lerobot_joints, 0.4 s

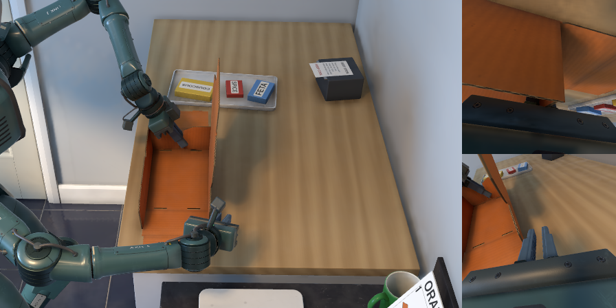R joints 73 40 -74 54 -39 62 -83, 643 -190 60, 27 87 -41, 96 -28 4, 12. L joints 113 31 -123 109 -113 58 -93, 535 125 32, 54 0 -84, -1 100 0, 2. Torso joints 356. Base. Camera 627 -1321 1187, 2 77 -64, 100 0 3
{"right_j1.pos": 73.3, "right_j2.pos": 40.2, "right_j3.pos": -73.7, "right_j4.pos": 53.7, "right_j5.pos": -38.9, "right_j6.pos": 61.9, "right_j7.pos": -82.8, "right_grip.pos": 11, "left_j1.pos": 112.9, "left_j2.pos": 30.9, "left_j3.pos": -122.7, "left_j4.pos": 108.6, "left_j5.pos": -112.9, "left_j6.pos": 58.3, "left_j7.pos": -92.7, "left_grip.pos": 2, "t1.pos": 356.3, "forward.pos": 0.0, "left.pos": 0.0, "turn_left.pos": 0.0}

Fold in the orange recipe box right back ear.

{"right_j1.pos": 87.6, "right_j2.pos": 49.7, "right_j3.pos": -90.8, "right_j4.pos": 87.1, "right_j5.pos": -64.0, "right_j6.pos": 46.7, "right_j7.pos": -47.8, "right_grip.pos": 11, "left_j1.pos": 112.0, "left_j2.pos": 30.8, "left_j3.pos": -123.6, "left_j4.pos": 109.1, "left_j5.pos": -115.8, "left_j6.pos": 57.9, "left_j7.pos": -90.6, "left_grip.pos": 0, "t1.pos": 355.7, "forward.pos": 0.0, "left.pos": 0.0, "turn_left.pos": 0.0}
